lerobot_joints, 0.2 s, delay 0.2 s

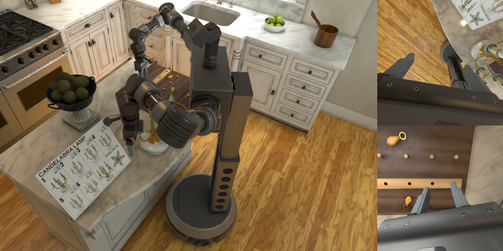R joints 109 61 -127 108 -67 12 151, 429 -431 165, -11 13 -99, 30 95 9, 46. L joints 159 50 -130 130 -78 41 159, 361 360 441, 0 0 -100, 0 -100 0, 110. Torso joints 915. Base. Camera 170 1115 1341, -2 -69 -73, -100 0 4
{"right_j1.pos": 109.0, "right_j2.pos": 61.1, "right_j3.pos": -127.2, "right_j4.pos": 107.5, "right_j5.pos": -67.3, "right_j6.pos": 12.4, "right_j7.pos": 151.1, "right_grip.pos": 42, "left_j1.pos": 159.1, "left_j2.pos": 50.0, "left_j3.pos": -130.4, "left_j4.pos": 130.5, "left_j5.pos": -78.4, "left_j6.pos": 41.3, "left_j7.pos": 159.3, "left_grip.pos": 100, "t1.pos": 915.2, "forward.pos": 0.0, "left.pos": 0.0, "turn_left.pos": 0.0}

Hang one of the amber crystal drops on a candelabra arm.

{"right_j1.pos": 109.0, "right_j2.pos": 60.9, "right_j3.pos": -127.2, "right_j4.pos": 107.8, "right_j5.pos": -67.4, "right_j6.pos": 12.3, "right_j7.pos": 151.6, "right_grip.pos": 42, "left_j1.pos": 159.2, "left_j2.pos": 50.4, "left_j3.pos": -130.7, "left_j4.pos": 130.4, "left_j5.pos": -78.7, "left_j6.pos": 41.2, "left_j7.pos": 158.8, "left_grip.pos": 100, "t1.pos": 915.2, "forward.pos": -0.3, "left.pos": 0.0, "turn_left.pos": -7.9}
